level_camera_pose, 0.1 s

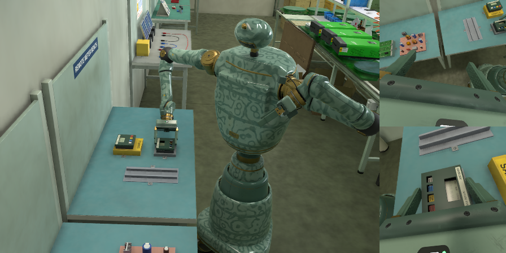R -80 979 1656, 1 60 -80, -100 0 -1, 94. L 287 574 1147, -74 67 2, 29 30 91, 110. Base. Camera 1774, 2 47 88, 100 -5 0
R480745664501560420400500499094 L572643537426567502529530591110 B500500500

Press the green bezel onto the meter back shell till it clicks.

R480745664500560420400500499085
